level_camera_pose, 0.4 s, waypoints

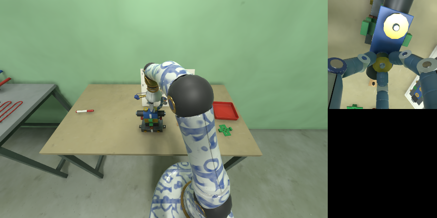R -55 530 479, -1 100 0, 25 0 97, 22, tips 0 -18 147, 16 10 146, -17 10 146. Base. Head 0 48. Camera 732, 0 74 67, 100 0 0
R486632370499600500525500597022t500500500i500500500m500500500 B500500500 E500500

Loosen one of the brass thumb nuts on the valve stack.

R486632370499600501442499581007t500515492i483489490m518490490
